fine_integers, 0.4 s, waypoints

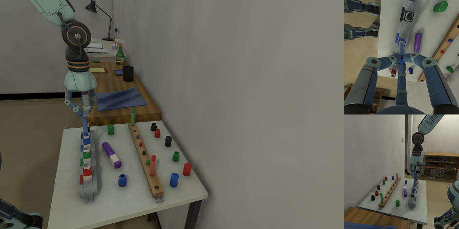R 339 43 183, 0 0 -100, 97 -26 0, 7, tips 0 -10 145, 10 6 145, -10 6 146. Base. Camera 375 -611 519, 36 81 -46, 93 -35 11
33869,4259,18311,-24901,-19134,30,684,0,-1031,14535,983,638,14537,-1045,633,14559,0,0,0

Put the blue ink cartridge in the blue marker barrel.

33783,4309,14755,-24899,-19132,35,1927,0,1173,13106,-1763,-972,12291,1829,-1035,12187,-5,24,0
